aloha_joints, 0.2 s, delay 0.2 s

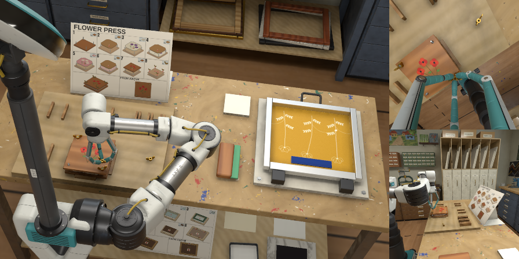R joints 94 32 -78 133 99 -99 -103, 413 -24 111, 0 0 -100, -91 -42 0, 9, tips 0 -8 199, 11 6 199, -10 7 199. Torso joints 306. Base. Camera -651 -411 1695, 62 3 -78, 12 -99 6
[1.649, 0.567, -1.354, 2.326, 1.724, -1.735, -1.801, 0.05, 0.000, -0.008, 0.199, 0.011, 0.006, 0.199, -0.010, 0.007, 0.199, 0.306, 0.000, 0.000, 0.000]

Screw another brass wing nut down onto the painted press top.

[1.628, 0.285, -1.352, 2.187, 1.681, -1.754, -2.687, 0.00, 0.000, -0.003, 0.198, 0.002, 0.002, 0.196, 0.000, 0.002, 0.196, 0.306, 0.000, 0.000, 0.000]
